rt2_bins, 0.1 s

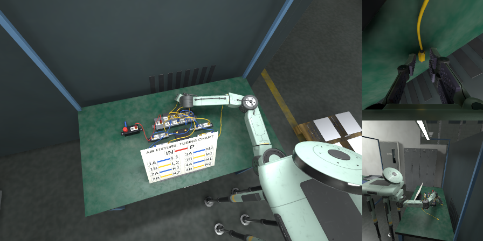R 847 305 28, 59 -1 -81, 52 77 37, 27. Base. Camera 172 583 1189, 39 -19 -90, -28 -96 8

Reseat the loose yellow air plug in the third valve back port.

0 128 128 126 128 128 128 197 128 128 128
